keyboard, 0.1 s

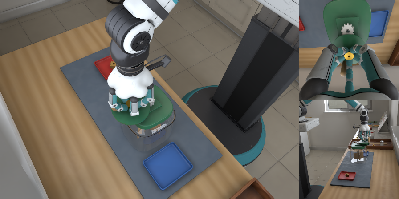R -20 536 342, 0 100 0, -39 0 -92, 20, tips 0 -17 146, 16 -6 146, 11 14 146, -10 16 145, -17 -5 146. Base. Camera 766, 5 83 55, 100 -6 0

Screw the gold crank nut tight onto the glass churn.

> e11 x15
